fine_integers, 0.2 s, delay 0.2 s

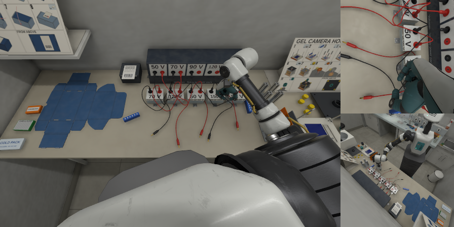R 334 -433 137, -48 -32 -82, 72 39 -58, 10, tips 17 29 106, 18 65 108, 7 43 74, -10 40 66, -22 39 60. Base. Head -20 60. Camera 55 -28 713, 46 -17 -87, -34 -94 0
33426,-43321,13701,-14003,-23868,7924,1017,1725,2901,10632,1762,6500,10765,661,4336,7409,-981,4022,6560,-2155,3945,5969,0,0,0,-3501,10507

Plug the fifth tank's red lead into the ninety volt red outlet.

28362,-47143,9821,-4219,-26826,5980,1087,1730,2830,10636,1761,6504,10760,660,4339,7351,-987,4022,6532,-2139,3946,5981,-4,-2,0,-3499,10505
